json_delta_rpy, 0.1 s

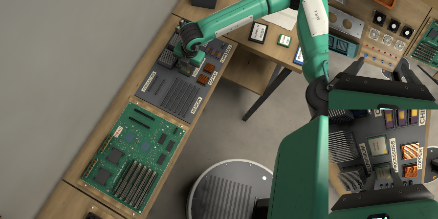R 460 -452 9, 0 0 -100, -97 22 0, 44. L 510 333 224, 0 0 -100, 0 -100 0, 110. Base. Camera 399 97 981, 10 -33 -94, -96 -27 0

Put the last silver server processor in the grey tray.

{"right": {"position": {"x": -0.1, "y": -0.3, "z": -2.4}, "grip": 0.31}}
